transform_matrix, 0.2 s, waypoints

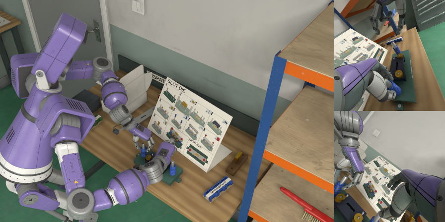R 433 -348 170, 46 32 -83, 65 51 56, 62, tips 15 8 125, 24 85 126, 6 86 125, -10 40 66. L 391 -187 79, -1 0 -100, -76 65 0, 25, tips 15 -27 124, 24 -66 125, 6 -67 125, -10 -43 56. Base. Camera -131 -1273 1398, 38 64 -67, 85 -52 -1
right matrix: -0.603 0.651 0.461 0.433 0.797 0.514 0.316 -0.348 -0.031 0.558 -0.829 0.170; gripper: 0.062; thumb: 0.015 0.008 0.125; index: 0.024 0.085 0.126; middle: 0.006 0.086 0.125; ring: -0.010 0.040 0.066
left matrix: -0.646 -0.764 -0.009 0.391 -0.764 0.646 -0.003 -0.187 0.009 0.005 -1.000 0.079; gripper: 0.025; thumb: 0.015 -0.027 0.124; index: 0.024 -0.066 0.125; middle: 0.006 -0.067 0.125; ring: -0.010 -0.043 0.056
base: 0.000 0.000 0.000

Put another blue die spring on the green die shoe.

right matrix: -0.603 0.651 0.461 0.432 0.797 0.514 0.316 -0.347 -0.031 0.558 -0.829 0.170; gripper: 0.063; index: 0.024 0.086 0.126
left matrix: -0.646 -0.763 -0.009 0.392 -0.763 0.646 -0.004 -0.186 0.009 0.004 -1.000 0.102; gripper: 0.036; thumb: 0.015 -0.021 0.124; index: 0.024 -0.072 0.125; middle: 0.005 -0.072 0.125; ring: -0.010 -0.042 0.061
